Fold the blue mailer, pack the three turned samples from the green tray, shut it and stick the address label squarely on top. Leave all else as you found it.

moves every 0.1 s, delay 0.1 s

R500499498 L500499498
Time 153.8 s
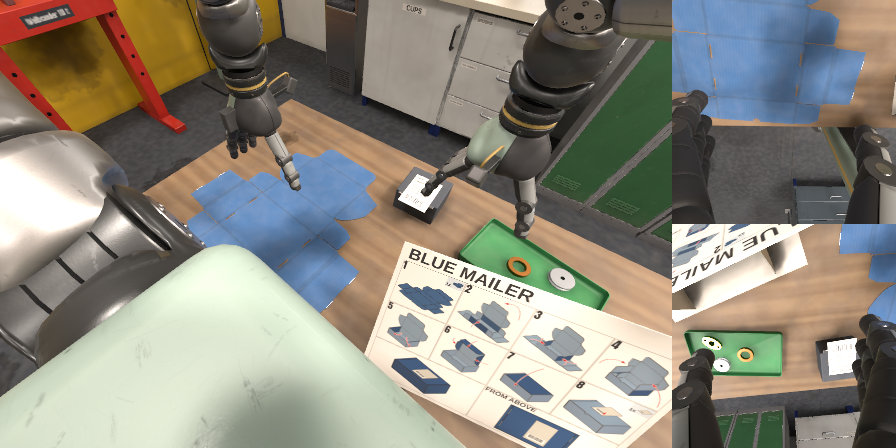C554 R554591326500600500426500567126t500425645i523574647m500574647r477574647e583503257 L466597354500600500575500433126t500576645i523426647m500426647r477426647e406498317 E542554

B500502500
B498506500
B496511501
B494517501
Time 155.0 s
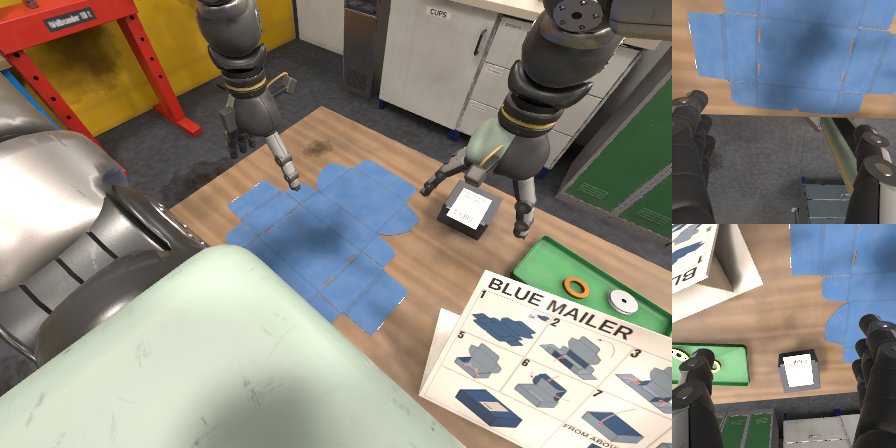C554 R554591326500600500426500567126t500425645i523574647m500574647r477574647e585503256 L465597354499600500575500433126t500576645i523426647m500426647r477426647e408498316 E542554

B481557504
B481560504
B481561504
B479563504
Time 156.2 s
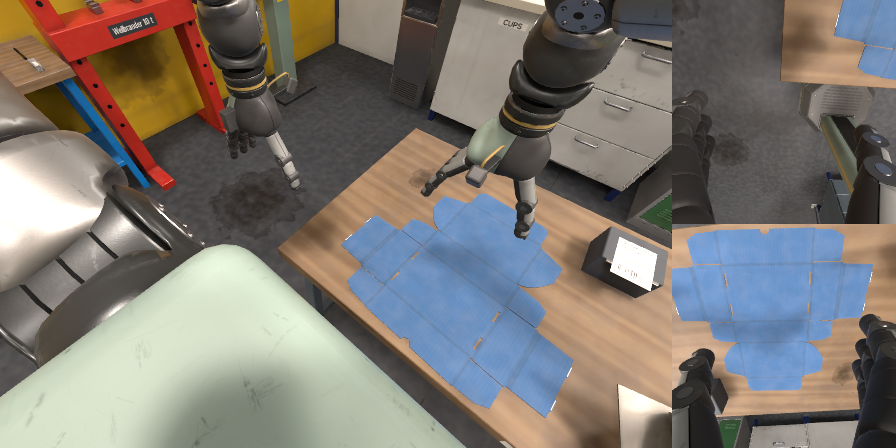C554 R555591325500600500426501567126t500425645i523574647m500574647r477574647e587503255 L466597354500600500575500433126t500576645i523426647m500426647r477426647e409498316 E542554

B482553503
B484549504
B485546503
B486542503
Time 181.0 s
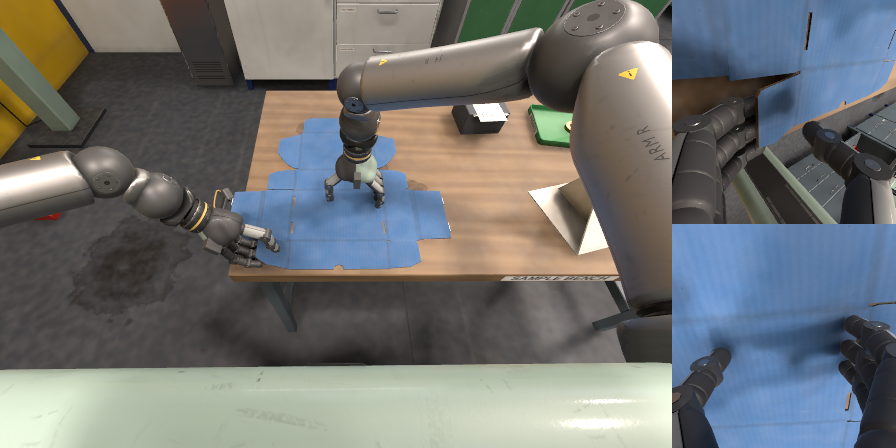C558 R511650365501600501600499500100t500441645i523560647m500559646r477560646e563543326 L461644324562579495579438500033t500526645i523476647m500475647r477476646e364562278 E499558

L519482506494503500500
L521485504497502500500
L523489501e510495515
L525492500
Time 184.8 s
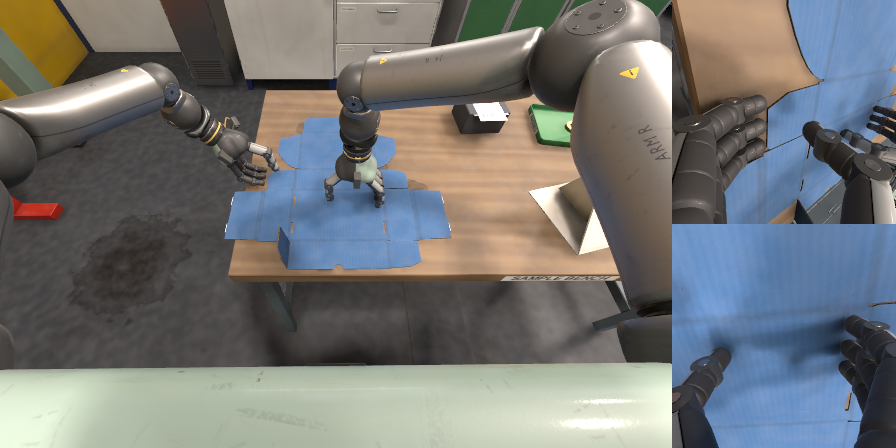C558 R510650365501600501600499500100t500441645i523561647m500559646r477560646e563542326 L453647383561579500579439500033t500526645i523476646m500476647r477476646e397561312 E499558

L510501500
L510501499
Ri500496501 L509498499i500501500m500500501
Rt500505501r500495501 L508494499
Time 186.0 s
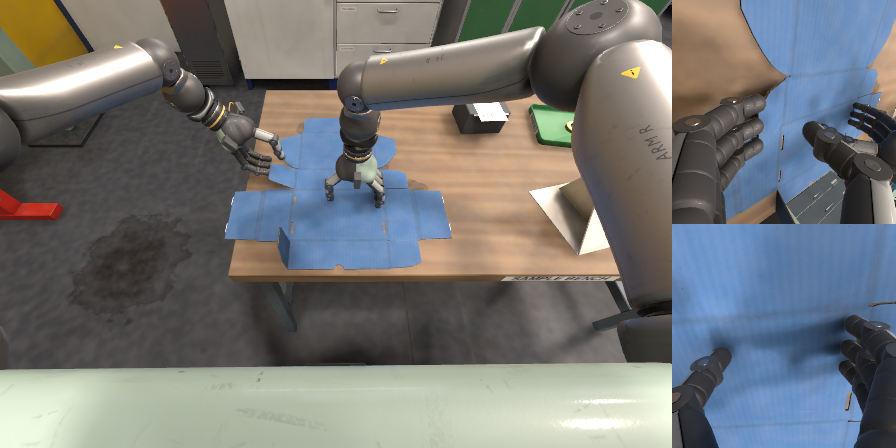C558 R511650365501600501600499500100t500441645i523561647m500559646r477560646e563542325 L459636383561580500580439500034t500526645i523475647m500475646r477475647e397555312 E499558

L498502499
L484511500m500501500r500501500
Rt500504501m500497501r500496501 L480517500m500497501r500498501
L486519500m500495501r500496501
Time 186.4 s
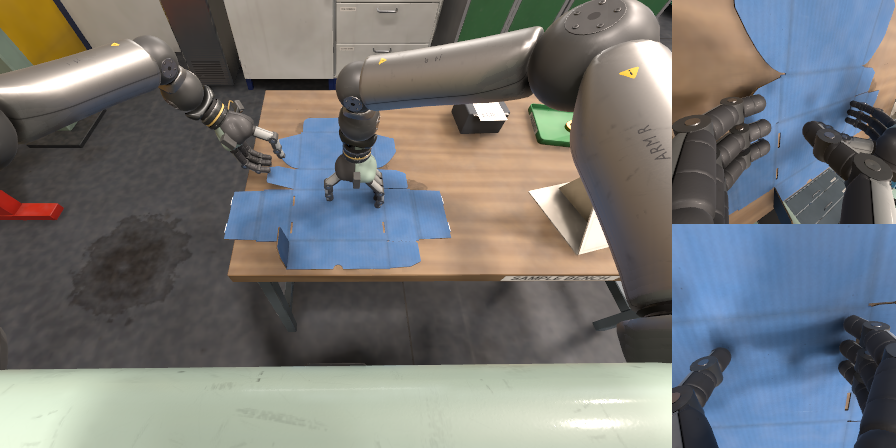C558 R510650365501600501600499500100t500441645i523560647m500559646r477560646e562542325 L457636383561579500579439500028t500526645i523475647m500481645r477481646e396555312 E499558

Rt500503501m500498501 L494521500r500495501
L502520500m500497501
Ri500497501 L512513500
Rr500497501 L520504499501499500500
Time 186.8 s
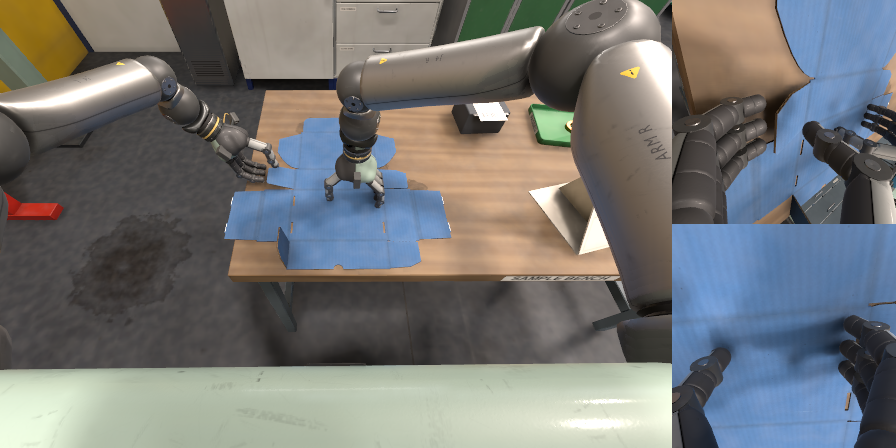C558 R510650365501600501600499500100t500441645i523560647m500559646r477560646e563542325 L453645383562579500579438500033t500526645i523475647m500476646r477476647e397560312 E499558

L521494496504497500500
L516486493507495501500
L516482493507495500500
Rr500496501 L518482494505497500500
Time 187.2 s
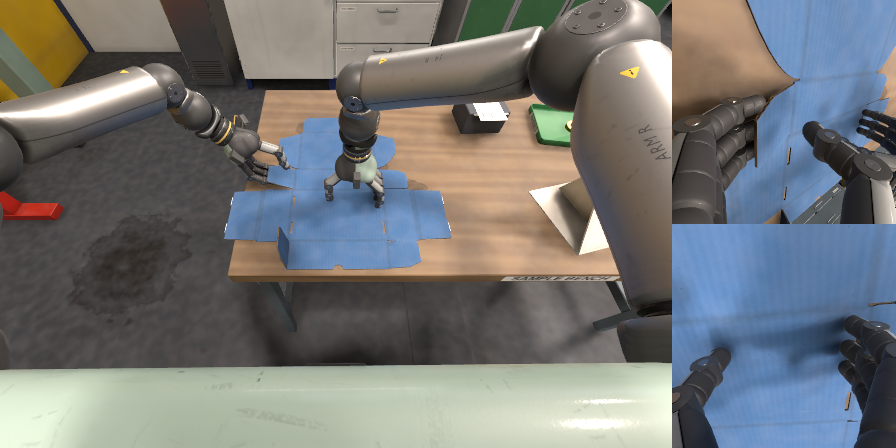C558 R510650364501600501600499500100t500441645i523560647m500559646r477560646e563542325 L461643381561579507579439500033t500526645i523475647m500475647r477475647e392561309 E499558

Rt500504501m500497501 L521485497
Rt500505501i500496501r500495501 L523488500501499500500
Rm500496501 L525493500
L525497500
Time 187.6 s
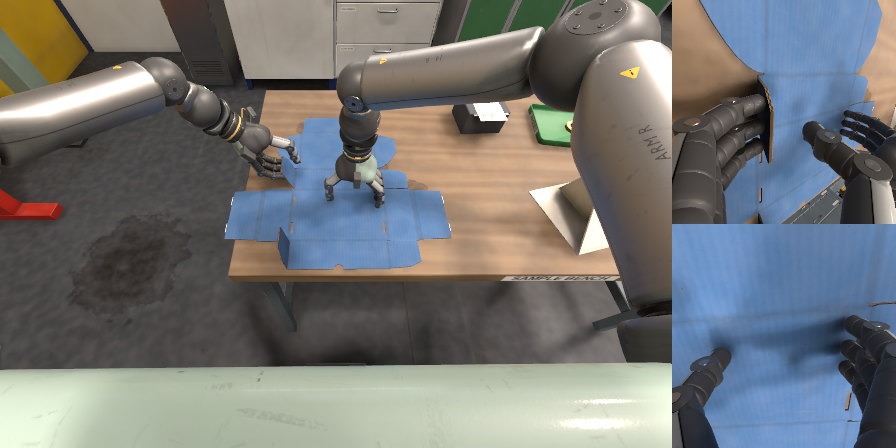C558 R510650365501600501600499500100t500441645i523560647m500559646r477560646e563542325 L469636380561579513579439499034t500526645i523475647m500475647r477474647e390560307 E499558

L525502500
L524506500r500502499
L522510500r500503499
L519514500
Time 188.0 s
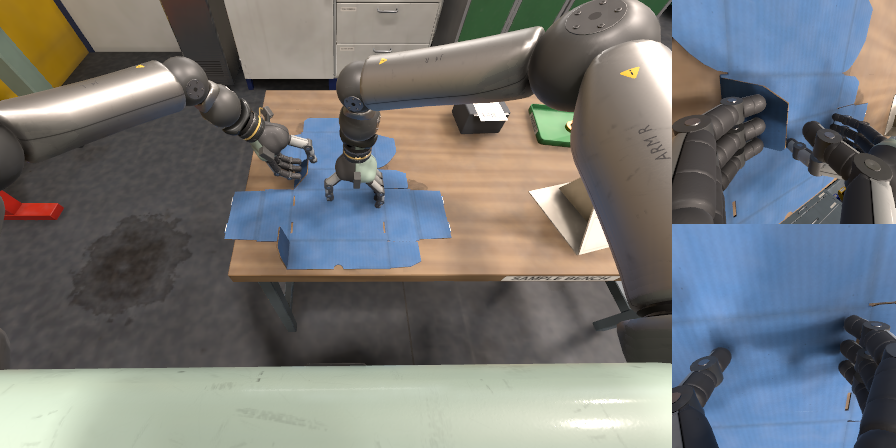C558 R510650365501600501600499500100t500441645i523560647m500559646r477560646e563542325 L479637380561578513579439499034t500526645i523475647m500475647r477474647e395561310 E499558

L515516500
L510513500
L496498500
Rt500504501m500497501r500496501 L481482500
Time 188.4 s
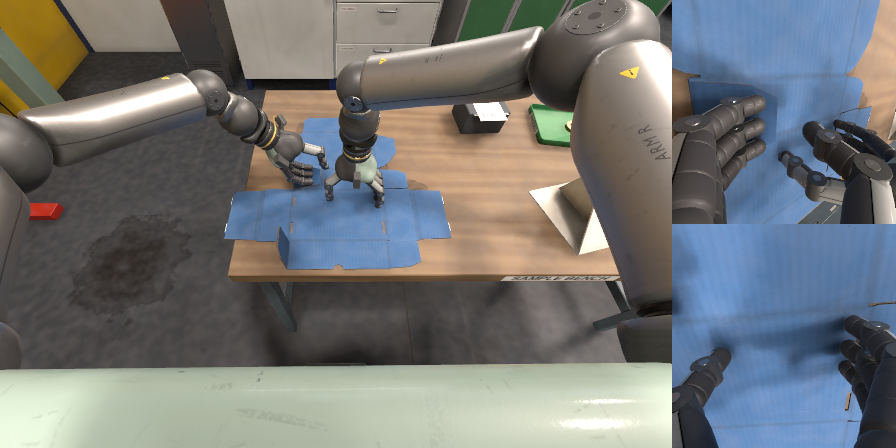C558 R510650365501600501600499500100t500441645i523560647m500559646r477560646e562542325 L485642380561578513579439499034t500526645i523475647m500475647r477476646e399564313 E499558

L465479499
L456487495499501500500r500499501
L454496487499502500500
L456502478499502500500
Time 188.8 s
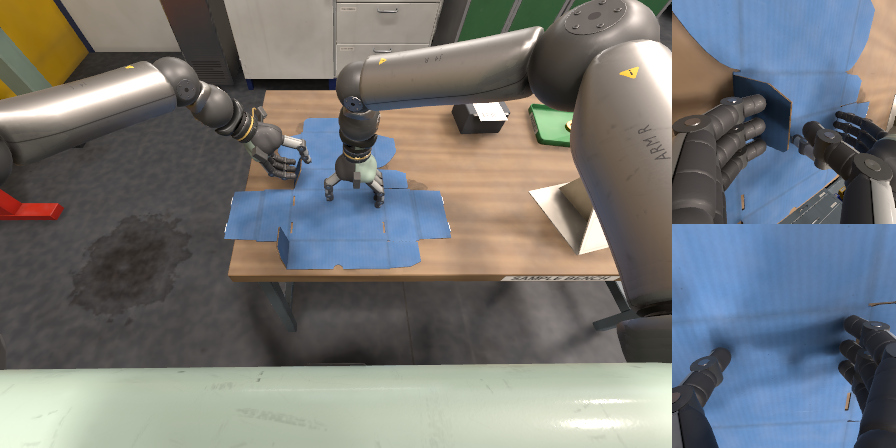C558 R510650365501600501600499500100t500441645i523560647m500559646r477560646e563542325 L472635379561578513579439499034t500526645i523475647m500475647r477476646e390560308 E499558

L457505474498502500500
L458506474498502500500
L458506474498502500500
L458505473498503500500
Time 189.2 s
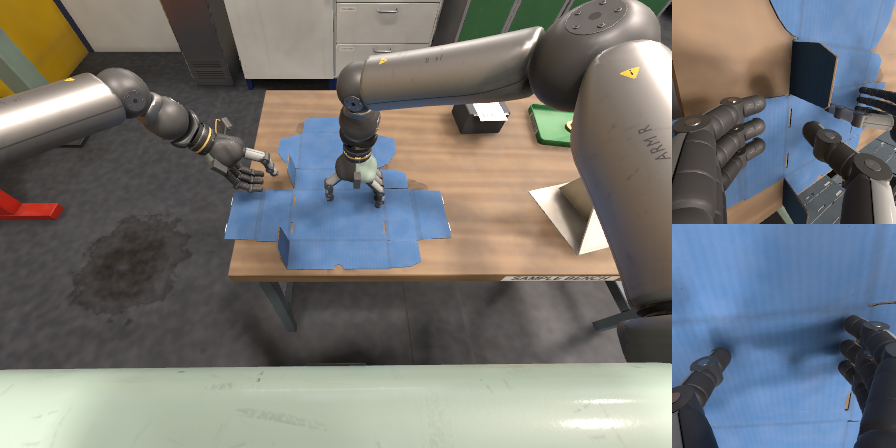C558 R511650365501600501600499500100t500441645i523560647m500559646r477560646e563542325 L453637368561579510579439498034t500526645i523475647m500475647r477476647e377559296 E499558

L458505474498503500500
L460507475498502500500
L470514480
L482521487499501500500
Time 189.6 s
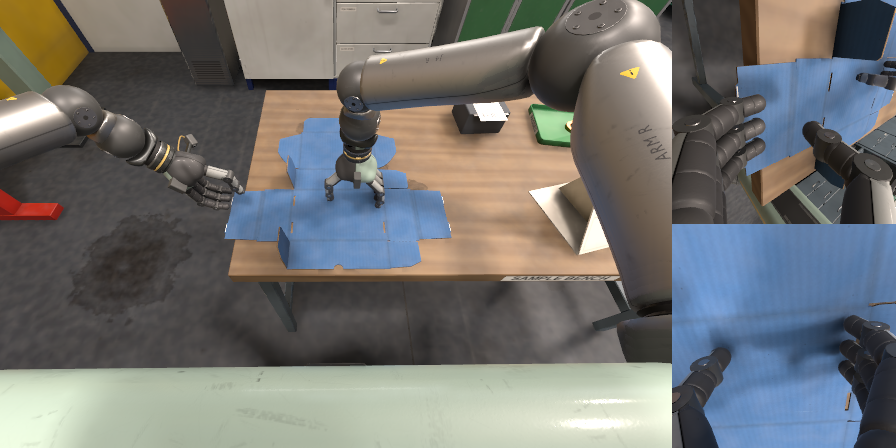C558 R511650365501600501600499500100t500441645i523560647m500559646r477560646e563542326 L434640356562579506579438497034t500526645i523475647m500475647r477476647e368558284 E499558

L494526494
L502526499
L503516500
hold
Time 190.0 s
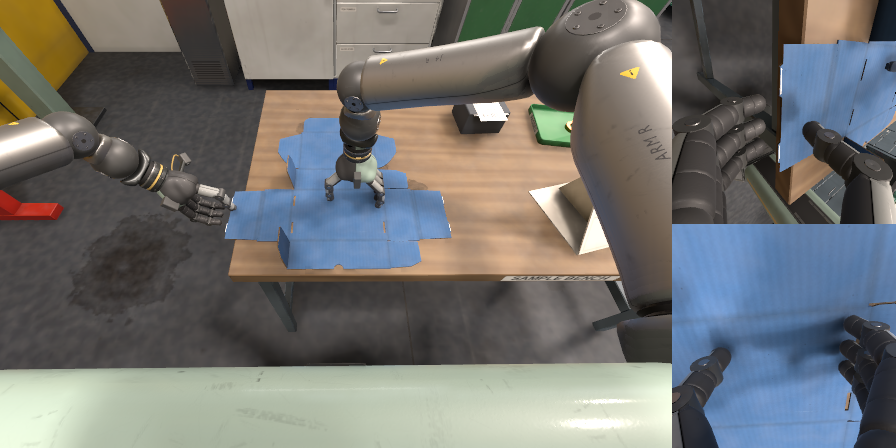C558 R511650365501600501600499500100t500441645i523560647m500559646r477560646e563543326 L430650353562578505579438497034t500526645i523475647m500475647r477476647e367561283 E499558

L501500500
hold
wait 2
L501500501
L502501502
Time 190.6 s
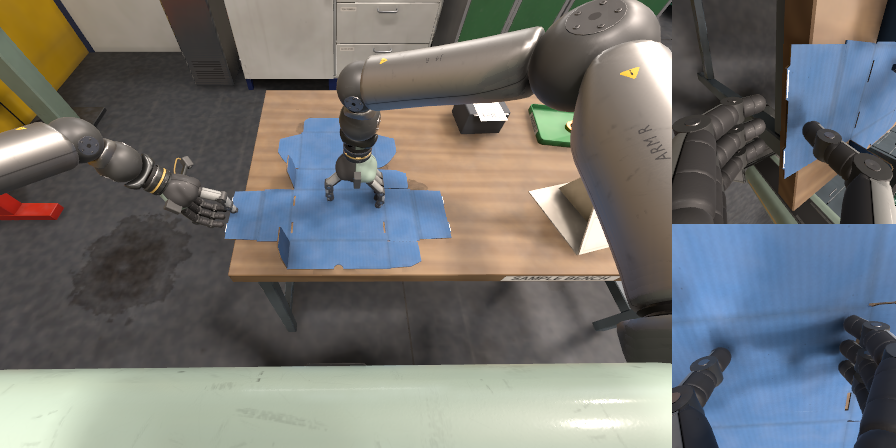C558 R511650365501600501600499500100t500441645i523560647m500559646r477560646e563542326 L430651353562578505579438497034t500526645i523475647m500475647r477476647e367562283 E499558

hold
hold
hold
L510502500
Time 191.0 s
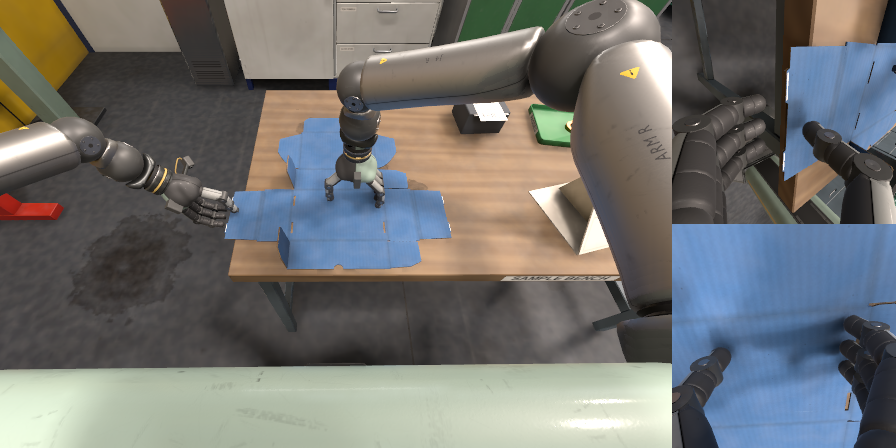C558 R511650365501600501600499500100t500441645i523560647m500559646r477560646e563542326 L431651353562578505579438497034t500526645i523475647m500475647r477476647e368562283 E499558

L518504500
L520503500
L517499500
L513494500
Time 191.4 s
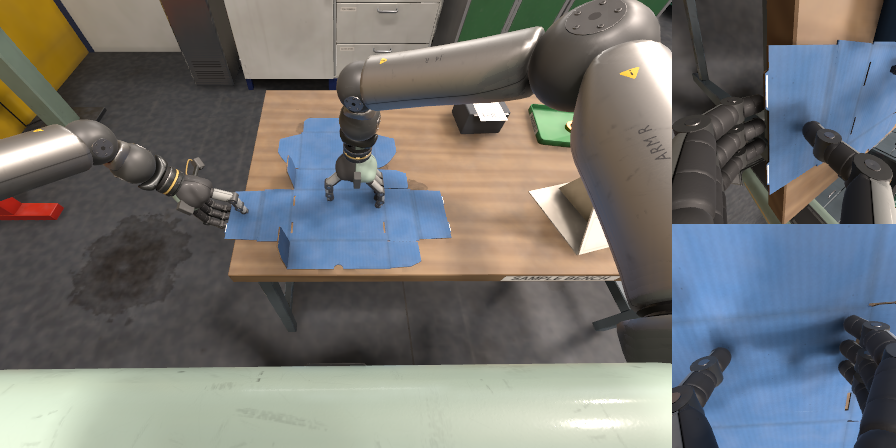C558 R511650365501600501600499500100t500441645i523560647m500559646r477560646e563542325 L437652353562579505579438497034t500526645i523475647m500475647r477476647e369563285 E499558

L509487500501500500500
L507479500503500500500
L508473500504500500500
L512467499505500500500
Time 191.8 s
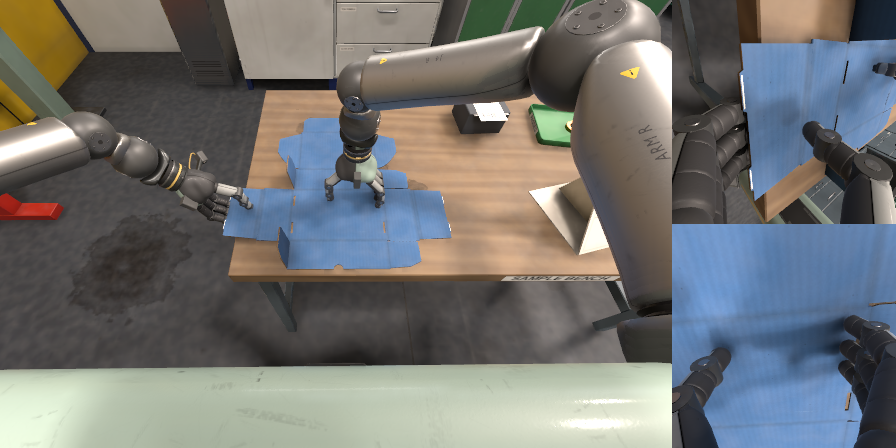C558 R511650365501600501600499500100t500441645i523560647m500559646r477560646e563542325 L441646353562578507579439495034t500526645i523475647m500475647r477476647e368562284 E499558

L518463499506500500500
L526461499505501500500e498487500
L533462500504501500500e503487505
L536468500i500503499e506490513
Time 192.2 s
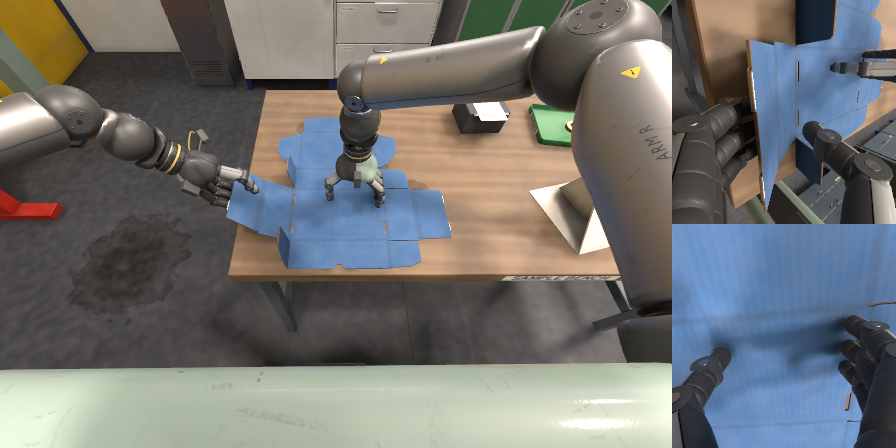C558 R511649365501600501600499500100t500441645i523560647m500559646r477560646e563542326 L449629353562578513579439490034t500526645i523473647m500475647r477476647e366556281 E499558

L536475500
L532483500i500503499
L530489501i500503499
L532494501i500503499
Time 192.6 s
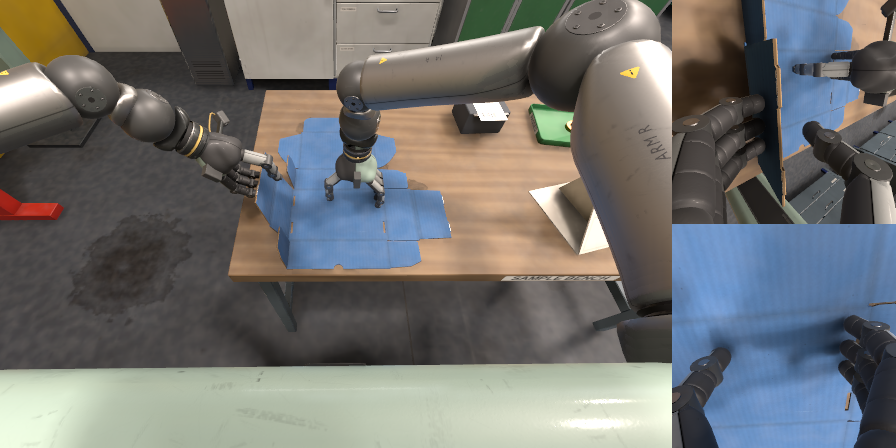C558 R511650365501600501600499500100t500441645i523560647m500559646r477560646e563542326 L463620352561578514579439489034t500526645i523475647m500475647r477476647e369553287 E499558

L532497500
L514499500
L489499500i500499500
L465498502499499502500i500499501
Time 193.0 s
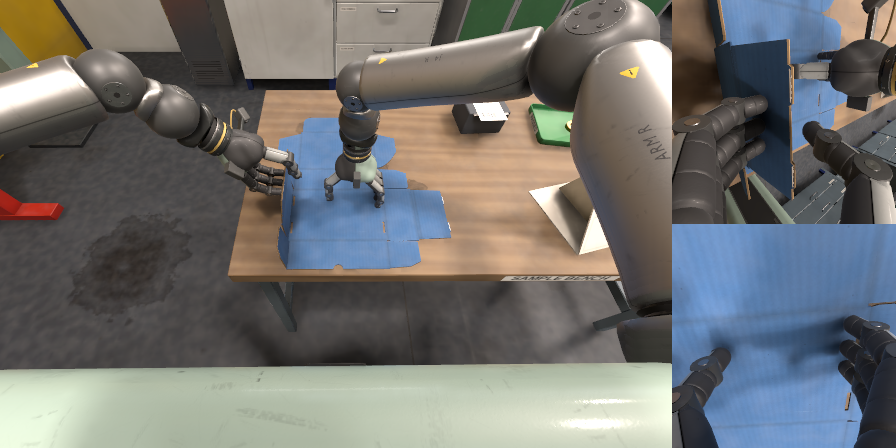C558 R510650365501600501600499500100t500441645i523560647m500559646r477560646e562542325 L471618352561578514579440489034t500526645i523477646m500475647r477475647e373553293 E499558

L454496504498499504500i500499501
L458495506498499506500
L468494506498499508500
L484496504
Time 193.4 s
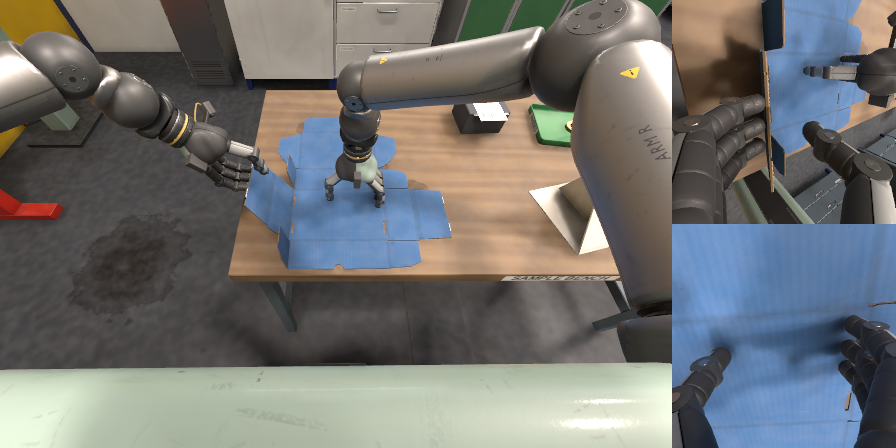C558 R511650365501600501600499500100t500441645i523560647m500559646r477560646e563542326 L454617354556582513583445492034t500526645i523475647m500475647r477475647e369551286 E499558

L496498502499500502500
hold
hold
R504505498t500513501i500492501m500493501r500492501 L510501503499500504500t500503500i500497500m500497500r500497500
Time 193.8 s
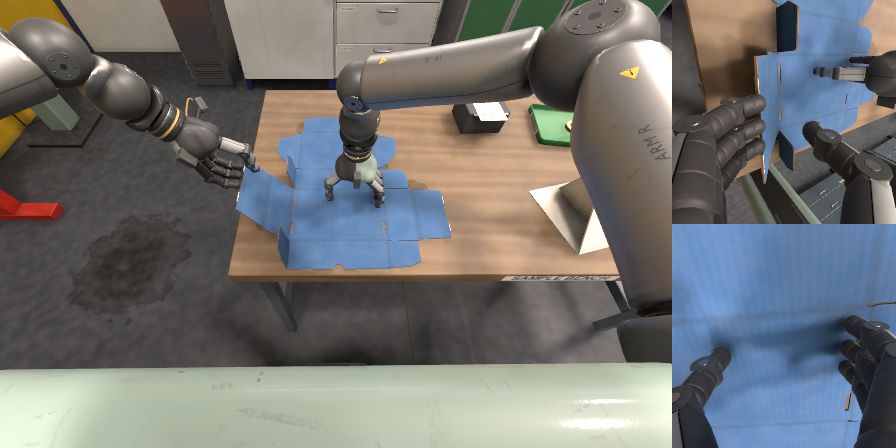C558 R511650365501600501600499500100t500441645i523560647m500559646r477560646e563542326 L450616355553584512585447493034t500526645i523475647m500475647r477475647e369549286 E499558

R504495498t500525500i500486501m500486501r500485501 L520501505498499508500t500507500i500493500m500493500r500493500
R503485498t500536498i500481501m500481501r500481501 L526500505498499509500t500510500i500489500m500490500r500488500e524489528
R504478496500500502500t500530496i500484500m500484500r500484500 L526500503499499509500t500511500i500486500m500489499r500485499
R509479489501500504500t500521495i500487499m500487499r500487499 L524500501499499509500t500512500i500484499m500488499r500485499
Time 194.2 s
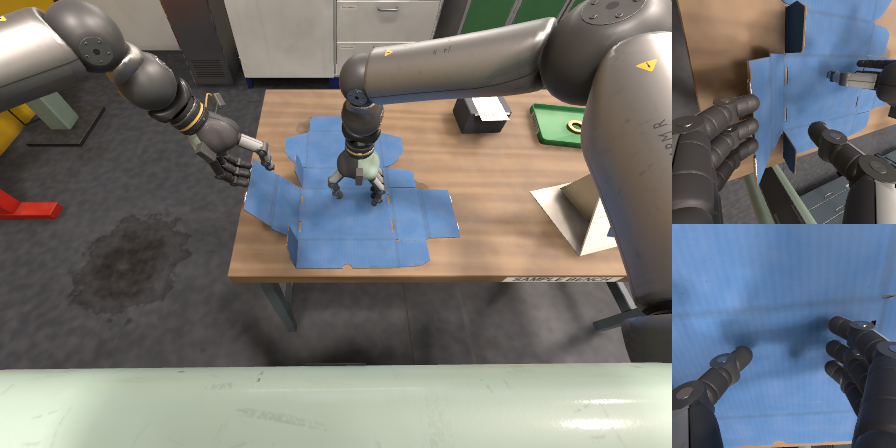C558 R511646363500600500600500500059t500467645i523545648m500544648r477544647e564540323 L458616355544589510590456495048t500533645i523468647m500467647r477466647e375547292 E499558

R512485488501500504500t500475501i500504499m500503499r500502499 L519501501499499507500t500512500i500488500m500487500r500484499
R508493493t500473502i500504499m500503499r500503499 L511501501t500513500i500490500m500485500
Rt500480502i500501500m500499500r500499500 L503501500500500501500t500513500i500491500m500488500r500489500
Rt500497499i500493500m500493500r500493500 Lt500513500i500490500m500490500r500489500
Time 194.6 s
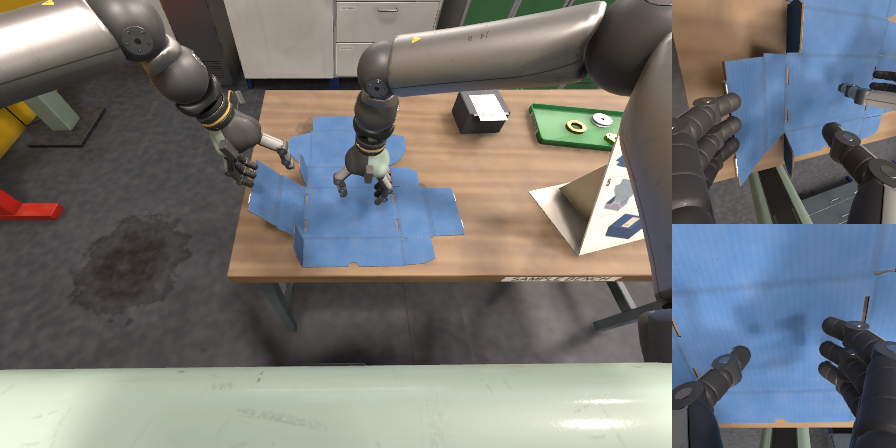C558 R514641360496600501600504500067t500456646i523542647m500541647r477540646e572536322 L463617357536593509593464496079t500547645i523453647m500451647r477449646e382544301 E499558

Rt500506499i500490500m500490500r500490500 Lt500511500i500490500m500493500
Rt500509500i500489500m500489500r500489500 Lr500497500
R501500499t500511500i500489500m500495500r500495500
Rt500512500i500494500m500495500r500495500 L501499499
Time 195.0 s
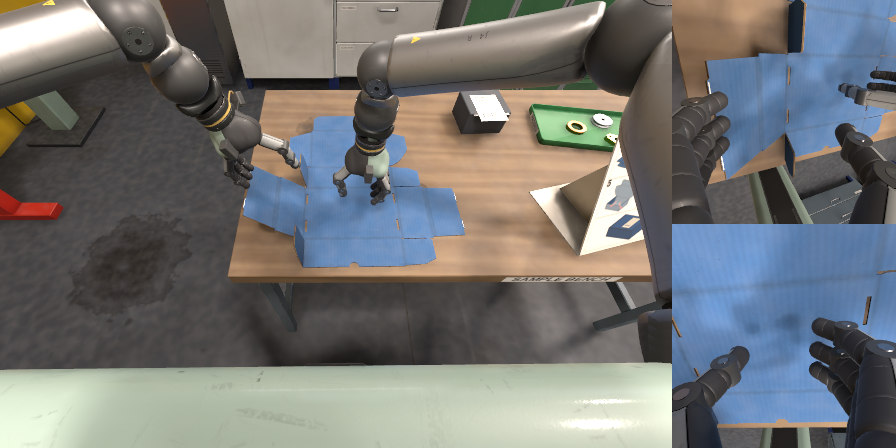C558 R514641360496600501600504500052t500460645i523532647m500530647r477529647e573536322 L463617357536593509593464496098t500558645i523442647m500442647r477440646e383544301 E499558

R501499499t500512500i500495500m500496500r500496500 Lr500501501
Rt500511498i500493499m500492499r500493499
R502498498500500501500t500501500i500499500m500499500r500499500 L502499499500500501500t500501500r500501500
R504497496500500502500t500501500i500500499m500499500r500500501 L505499498
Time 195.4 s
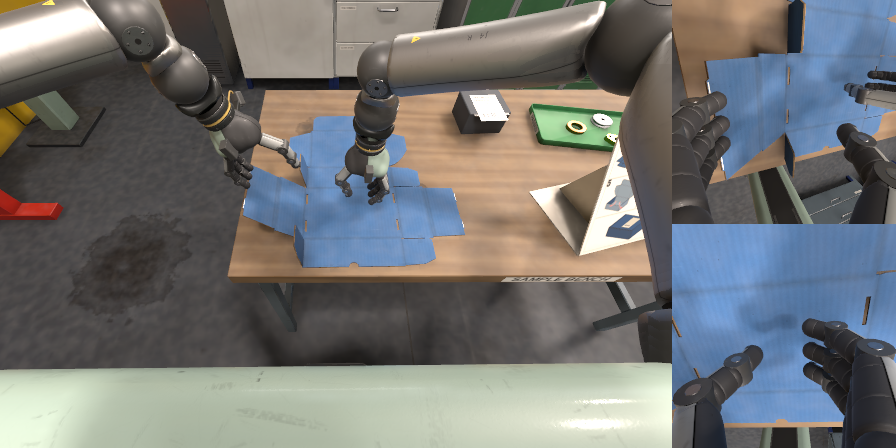C558 R514641360496600501600504500034t500472644i523524647m500524646r477524646e573536322 L463617357536593509593464496099t500559645i523442647m500442647r477441647e383544301 E499558

R510494489501501504500t500501500i500501500m500501500r500501500 L513501500499499504500
R518491482501501507500t500502500 L521504502498499508500
R524489479501501509500 L528507504498500510500e542487527
R525489478501501509500 L532510505497500512500e550483528
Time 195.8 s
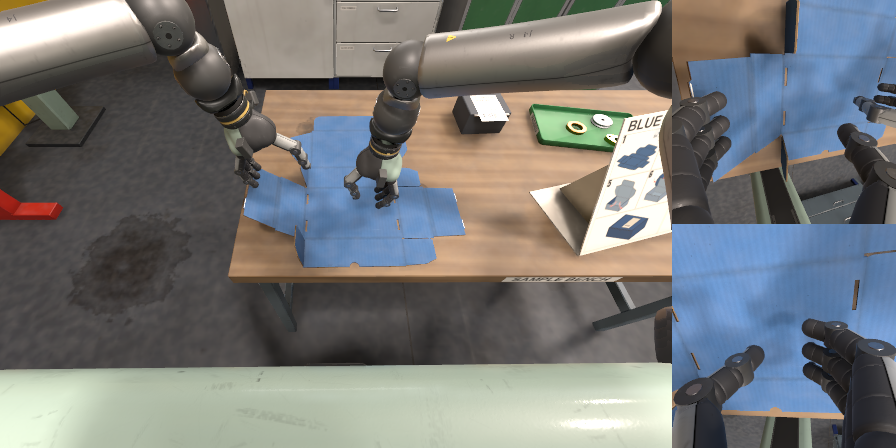C558 R520638355489599502599511499034t500473645i523525646m500524646r477525646e584535320 L470618358529595507596471498100t500560645i523442647m500442647r477442646e390542306 E499558

R523491477501501509500 L532512505497499512500e557482526
R522494477501500510500 L530513505497499512500e557485521
R523498476500500510500 L528514505498500511500e560487517
R524501476500500511500 L527515504498500510500e560491513
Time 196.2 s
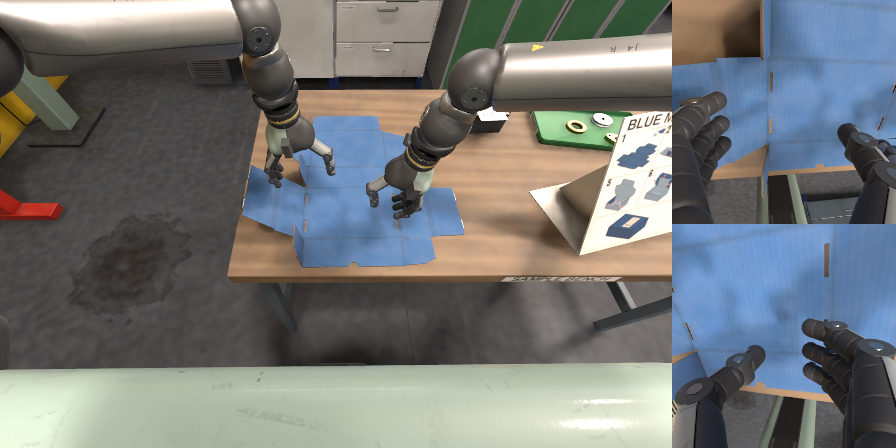C558 R529634346474597504597526498033t500474645i523525647m500524646r477525646e604536310 L482624360512599503599488500100t500560645i523442647m500442647r477442646e412535317 E499558

R524505475499499512500 L521521503498499508500
R523507475499498513500 L515528502499500506500
R522507475499498513500 L507537501500500503500
R522508476499499513500 L501540500
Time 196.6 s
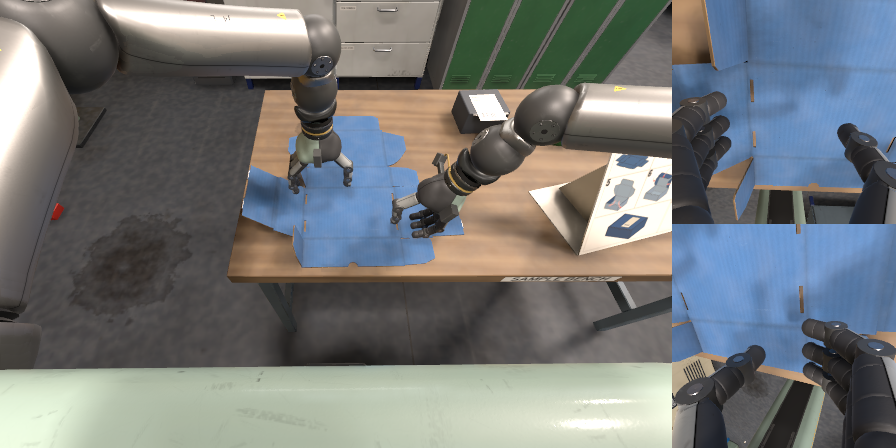C558 R539637335457590502590543499033t500474645i523525647m500524646r477525646e623542294 L490635362500600500600500500100t500560645i523442647m500442647r477442646e432536321 E499558

R523508476499499513500 L498536499
R523509476499499513500 L498528498
R515513482500499509500 L499520499
R506518489500499505500 L499518498500500500500
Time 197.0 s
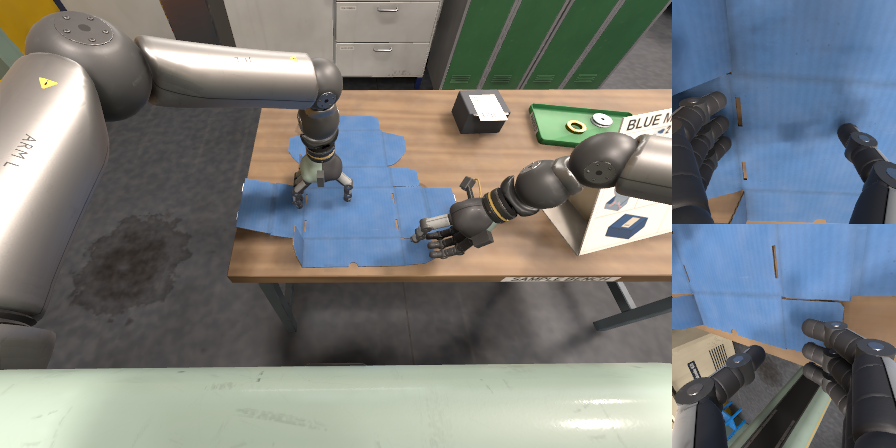C558 R548641325441581501581559500033t500474645i523525647m500524646r477525646e636550275 L490649363500600500600500500101t500560645i523441646m500441646r477442646e436545323 E499558

R500517496 L499515499
R499513501 Lt500501500r500501501
R499508502 Li500502501m500502501
R499503501 Lm500503501r500502501
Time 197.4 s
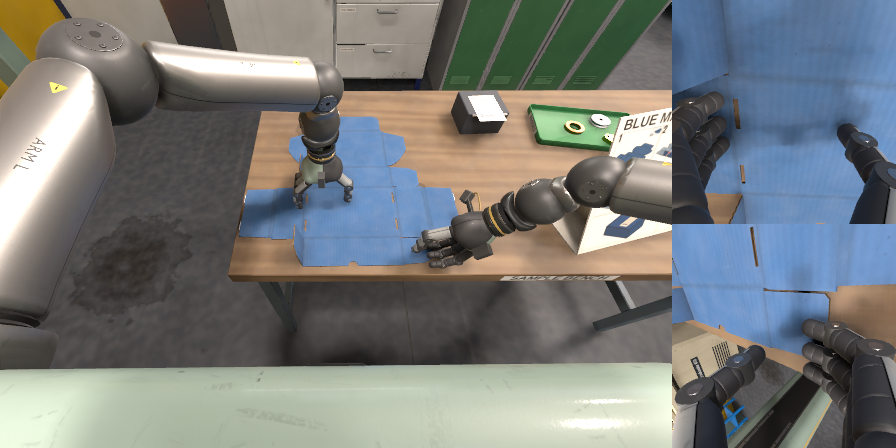C558 R549648325439579500579561501032t500474645i523523646m500523646r477525646e637553275 L490650364500600500600500500102t500559645i523440646m500440646r477440646e437546325 E499558

Rm500503501 Lt500502500i500503501
Ri500503501
R499500501t500499500i500505501m500506501r500501500 L498514498t500501500m500504501r500504501
R499490501t500495500i500510501m500510501r500505500 L499504496t500497501i500506501m500506501r500506501
R499477504t500492500i500515501m500515501r500508500 L498489492t500493501i500509501m500509501r500509501
R499474518503501497500t500489500i500513500m500513500r500511500e497486505 L493471488501500497500t500489500i500512500m500512500r500512500
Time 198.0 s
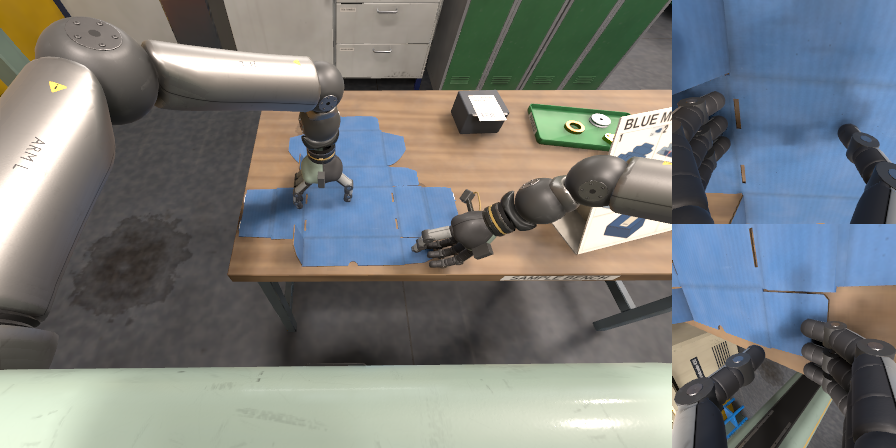C558 R549646324439579500579561501036t500472645i523526646m500526646r477526646e637553274 L490649363499600500600501500102t500560644i523441646m500441646r477442646e437546324 E499558

R499480535507501493500t500488500i500510500m500510500r500511500 L483454487503499494500t500490500i500511500m500511500r500512500
R498489546508501490500t500488500i500508500m500508500r500511500 L469456487504498490500i500511500m500511500r500511500
R498496550508502489500 L458465489505498486500t500495500i500511500m500511500r500511500
R499497553509502489500 L452470492507498483500t500494500i500511500m500512500r500511500
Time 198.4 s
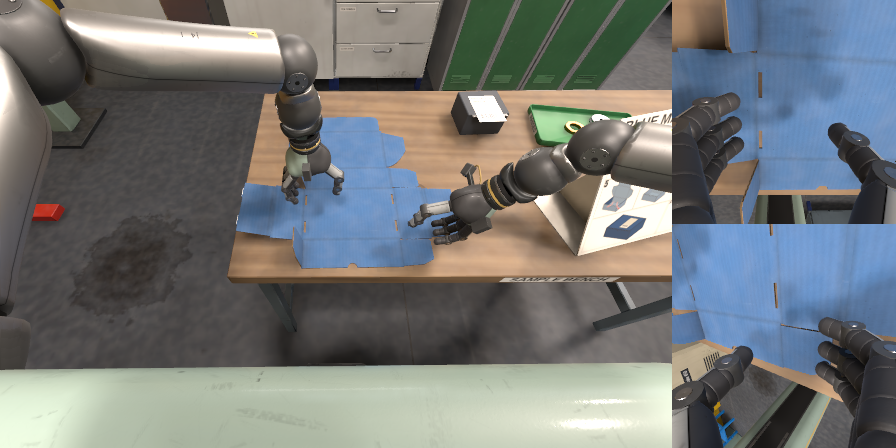C558 R549639338446584507584554504062t500460645i523540647m500540647r477539646e633549280 L483635358507600504600493501077t500550645i523455647m500455647r477456647e418537320 E499558

R499497552510502490500e477490532 L450473491508497483500t500492500i500511500m500512500r500512500
R500497551510502490500 L449482489508497483500t500491500i500512500m500512500r500512500
R501497550509502489500 L447493488509496483500t500490500i500510500m500505500r500505500
R500498550509502490500 L445505488510495484500t500490500i500505500m500505500r500505500
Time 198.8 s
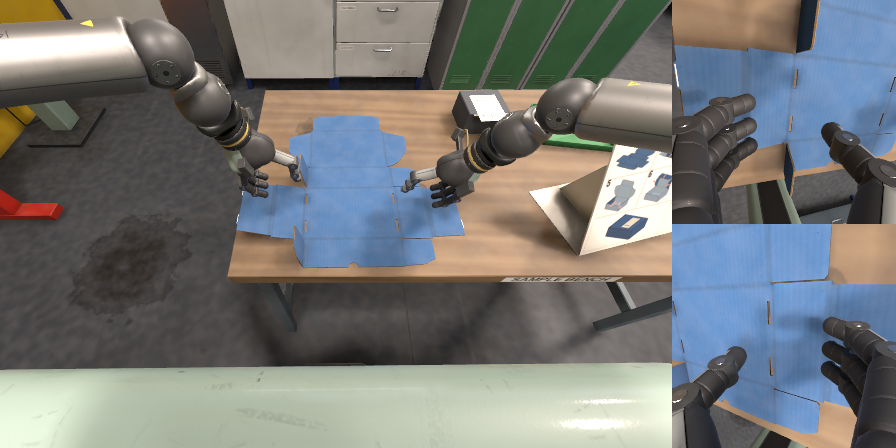C558 R550638361460589520591540508069t500456645i523543647m500543647r477543646e625544293 L463624354532593517595468503056t500543645i523468647m500469647r477470647e382538300 E499558

R499499548509502490500 L446515488511495484500t500489500i500504500m500504500r500504500
R499508535507502493500 L454518488510495486500t500493500m500502500r500502500
R499517517504501496500 L463515490508496489500t500486497i500509498m500509498r500509498
R501516505 L478508494505497493500t500499500i500501500m500501500r500501500
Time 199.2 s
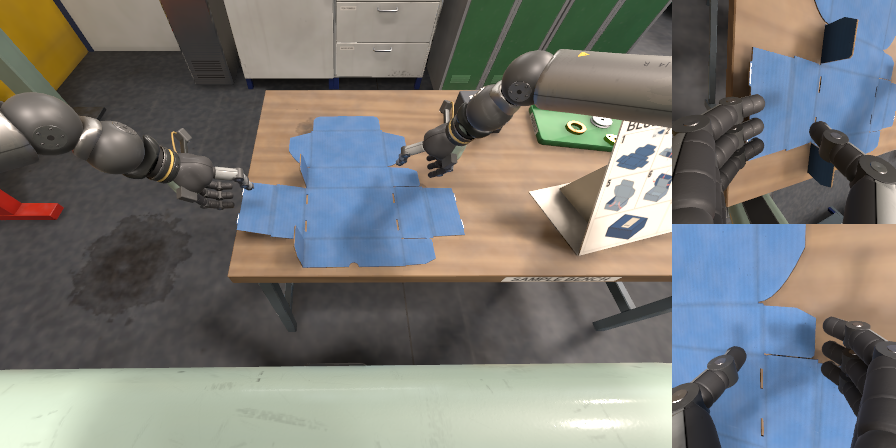C558 R550638381472591531596526510070t500455645i523543647m500543647r477543646e614543305 L442628349550580533584446503040t500532645i523475647m500474647r477474647e360550270 E499558

Lt500498500
Lt500500501
R501500499 Li500498500
hold
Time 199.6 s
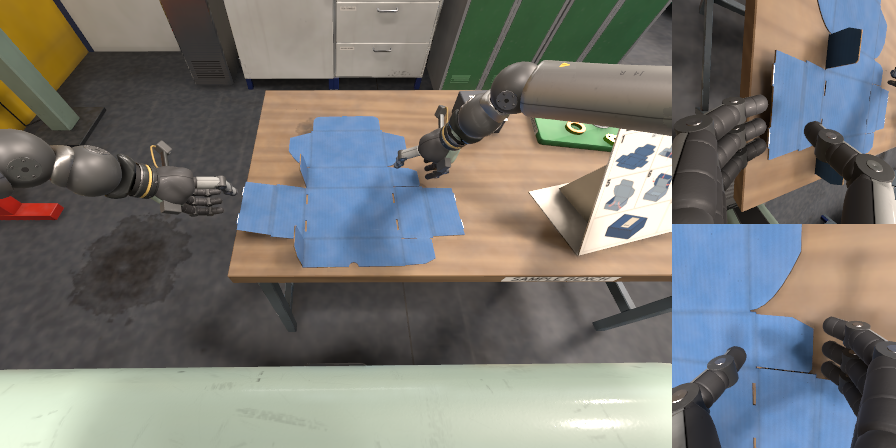C558 R550643383474591533596524510070t500455645i523543647m500543647r477543646e612545306 L437630348554575538581441502034t500528645i523476647m500476647r477476647e357552261 E499558

hold
L500499498
R501498499
L500499498
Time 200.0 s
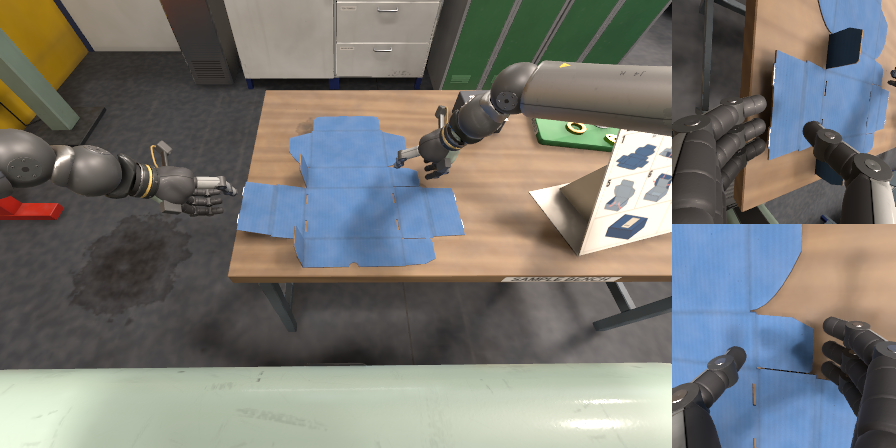C558 R550643383474591533596524510070t500455645i523543647m500543647r477543646e612545306 L437630348554575538581441503034t500527645i523475646m500475647r477476647e357552261 E499558

hold
hold
R499506499500499500500 L494502502496504500500
R497511499 L487505506491509499500
